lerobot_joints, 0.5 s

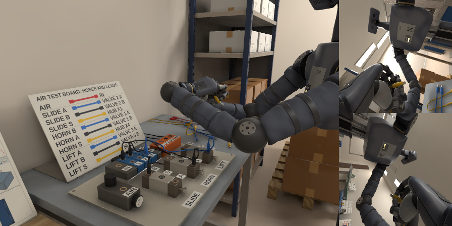R joints 38 19 -30 79 147 -96 -127, 442 -25 1052, -14 99 -2, -76 -9 64, 0, tips 18 35 106, 19 55 107, 6 45 63, -10 43 56, -22 41 51. L joints 59 12 -46 68 137 -100 -106, 449 -43 1057, -35 -77 -53, 76 9 -64, 12, tips 18 -28 107, 17 -67 108, 6 -44 74, -10 -41 66, -21 -39 59. Torso joints 676. Base. Camera 448 938 1251, 18 -95 -25, -98 -19 0
{"right_j1.pos": 37.6, "right_j2.pos": 18.8, "right_j3.pos": -29.6, "right_j4.pos": 79.3, "right_j5.pos": 147.2, "right_j6.pos": -96.3, "right_j7.pos": -126.5, "right_grip.pos": 0, "right_thumb_x.pos": 17.8, "right_thumb_y.pos": 35.1, "right_thumb_z.pos": 105.8, "right_index_x.pos": 19.0, "right_index_y.pos": 55.4, "right_index_z.pos": 107.1, "right_middle_x.pos": 6.3, "right_middle_y.pos": 44.5, "right_middle_z.pos": 62.7, "right_ring_x.pos": -10.0, "right_ring_y.pos": 43.1, "right_ring_z.pos": 56.2, "right_little_x.pos": -21.8, "right_little_y.pos": 41.4, "right_little_z.pos": 51.2, "left_j1.pos": 59.4, "left_j2.pos": 11.8, "left_j3.pos": -46.1, "left_j4.pos": 68.4, "left_j5.pos": 137.4, "left_j6.pos": -100.4, "left_j7.pos": -106.4, "left_grip.pos": 13, "left_thumb_x.pos": 17.6, "left_thumb_y.pos": -27.9, "left_thumb_z.pos": 106.6, "left_index_x.pos": 17.5, "left_index_y.pos": -66.9, "left_index_z.pos": 107.6, "left_middle_x.pos": 5.9, "left_middle_y.pos": -43.5, "left_middle_z.pos": 74.0, "left_ring_x.pos": -10.2, "left_ring_y.pos": -40.7, "left_ring_z.pos": 66.0, "left_little_x.pos": -21.1, "left_little_y.pos": -39.3, "left_little_z.pos": 59.3, "t1.pos": 676.1, "forward.pos": 0.0, "left.pos": 0.0, "turn_left.pos": 0.0}

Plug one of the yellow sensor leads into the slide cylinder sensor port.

{"right_j1.pos": 37.6, "right_j2.pos": 18.8, "right_j3.pos": -29.6, "right_j4.pos": 79.3, "right_j5.pos": 147.2, "right_j6.pos": -96.3, "right_j7.pos": -126.5, "right_grip.pos": 0, "right_thumb_x.pos": 20.5, "right_thumb_y.pos": 53.6, "right_thumb_z.pos": 96.3, "right_index_x.pos": 23.0, "right_index_y.pos": 36.6, "right_index_z.pos": 92.4, "right_middle_x.pos": 6.3, "right_middle_y.pos": 44.6, "right_middle_z.pos": 62.6, "right_ring_x.pos": -10.2, "right_ring_y.pos": 42.6, "right_ring_z.pos": 55.7, "right_little_x.pos": -21.2, "right_little_y.pos": 41.0, "right_little_z.pos": 51.6, "left_j1.pos": 59.4, "left_j2.pos": 11.8, "left_j3.pos": -46.0, "left_j4.pos": 68.4, "left_j5.pos": 137.4, "left_j6.pos": -100.4, "left_j7.pos": -106.5, "left_grip.pos": 9, "left_thumb_x.pos": 17.6, "left_thumb_y.pos": -31.1, "left_thumb_z.pos": 106.5, "left_index_x.pos": 17.5, "left_index_y.pos": -62.9, "left_index_z.pos": 107.6, "left_middle_x.pos": 5.9, "left_middle_y.pos": -43.6, "left_middle_z.pos": 74.1, "left_ring_x.pos": -10.2, "left_ring_y.pos": -40.7, "left_ring_z.pos": 66.1, "left_little_x.pos": -21.5, "left_little_y.pos": -39.4, "left_little_z.pos": 58.5, "t1.pos": 676.2, "forward.pos": 0.0, "left.pos": 0.0, "turn_left.pos": 0.0}
